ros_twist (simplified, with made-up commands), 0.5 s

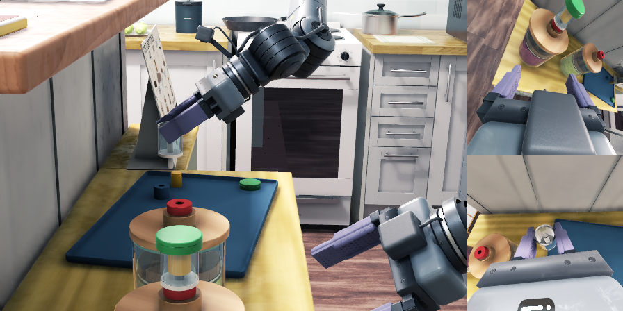R 451 -144 239, 81 16 -57, 19 -98 0, 38. L 234 280 183, 79 -22 -57, 5 -91 41, 94. Base. Camera 320 908 516, 3 -96 -29, -100 -3 1

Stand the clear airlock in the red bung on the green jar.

right_twist: {linear: {x: -0.041, y: 0.226, z: 0.054}, angular: {x: 0.01, y: 0.00, z: 0.32}}
right_gripper: {position: 0.034}
left_twist: {linear: {x: 0.000, y: 0.000, z: 0.000}, angular: {x: 0.00, y: 0.00, z: 0.00}}
left_gripper: {position: 0.094}
cmd_vel: {linear: {x: 0.000, y: 0.000}, angular: {z: 0.000}}
